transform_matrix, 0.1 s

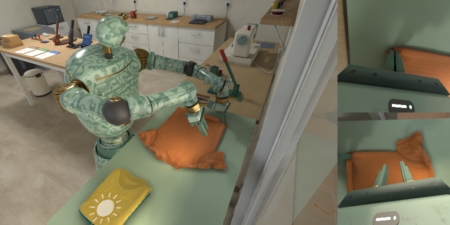R 626 15 910, 42 11 -90, 26 -97 0, 34. L 656 234 822, 18 -1 -98, 1 -100 1, 2. Base. Camera 836 -614 1492, -43 68 -59, 86 51 -4
right matrix: 0.872 0.259 0.415 0.626 0.233 -0.966 0.112 0.015 0.430 -0.001 -0.903 0.910; gripper: 0.034
left matrix: 0.984 0.007 0.175 0.656 0.009 -1.000 -0.007 0.234 0.175 0.008 -0.984 0.822; gripper: 0.002
base: 0.000 0.000 0.000

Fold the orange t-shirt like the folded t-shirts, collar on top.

right matrix: 0.840 0.283 0.462 0.666 0.267 -0.958 0.100 -0.007 0.471 0.040 -0.881 0.901
left matrix: 0.985 0.007 0.175 0.656 0.008 -1.000 -0.006 0.234 0.175 0.007 -0.985 0.822; gripper: 0.000
